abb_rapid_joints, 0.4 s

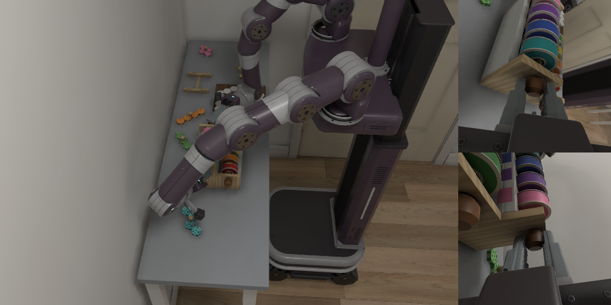R joints -14 63 63 60 -40 -96 -96, 438 52 99, 59 81 0, -2 1 100, 24. L joints 30 96 -9 49 -148 -98 67, 444 275 101, -35 -80 -48, -81 1 59, 24. Torso joints 801. Base. Camera 310 1069 1106, 5 -66 -75, -100 -7 0
T_ROB_R: MoveAbsJ [-13.8,63.5,63.2,60.1,-40.2,-95.5,-95.5], vmax, fine, tool0;
T_ROB_R: g_MoveTo 23.9;
T_ROB_L: MoveAbsJ [29.9,95.8,-8.5,48.8,-148.2,-98.3,66.6], vmax, fine, tool0;
T_ROB_L: g_MoveTo 24.1;
Set_torso [800.6];
Set_base [0.0,0.0,0.0];

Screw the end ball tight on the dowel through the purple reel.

T_ROB_R: MoveAbsJ [-13.9,57.2,62.8,67.2,-40.0,-88.7,-85.4], vmax, fine, tool0;
T_ROB_R: g_MoveTo 18.9;
T_ROB_L: MoveAbsJ [31.9,84.1,-3.1,64.7,-144.0,-82.9,45.6], vmax, fine, tool0;
T_ROB_L: g_MoveTo 18.8;
Set_base [0.0,0.1,0.0];
